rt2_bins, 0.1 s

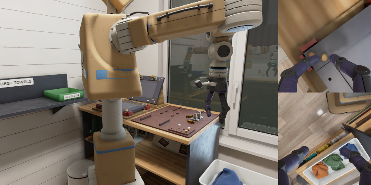R 323 -330 1092, 0 0 -100, 17 99 0, 61, tips 0 -39 146, 0 38 147. L 60 706 942, 2 37 -93, 100 -7 0, 19, tips 0 18 147, 0 -18 147. Base. Camera -159 -851 1310, 33 93 -19, 94 -33 0

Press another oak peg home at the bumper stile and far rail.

0 128 128 128 128 128 128 132 128 128 128 128 128 128 128 128 128 128 128 128 232 128 123 127 128 132 128 128 128 128
